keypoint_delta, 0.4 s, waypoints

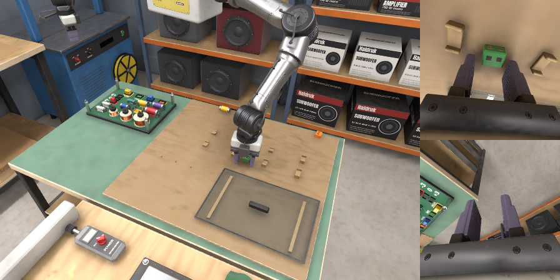R -620 516 1303, 0 100 -1, -52 1 86, 32. L 117 716 716, 0 100 0, 95 0 -30, 42. Base. Camera 744, 0 66 75, 100 0 0

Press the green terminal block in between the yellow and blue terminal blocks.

R500500500 L499506500502500500502501500 B500500500
